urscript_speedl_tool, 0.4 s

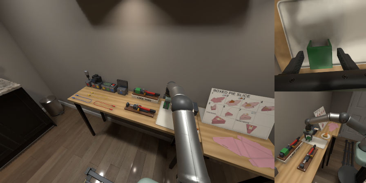R 287 648 643, 0 100 0, -37 0 -93, 76. Camera 688, 0 60 80, 100 0 0

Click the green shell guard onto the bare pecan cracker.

speedl(in_tool([0.000, 0.000, 0.002, 0.00, 0.00, 0.00]), a=5)
rq_move(173)
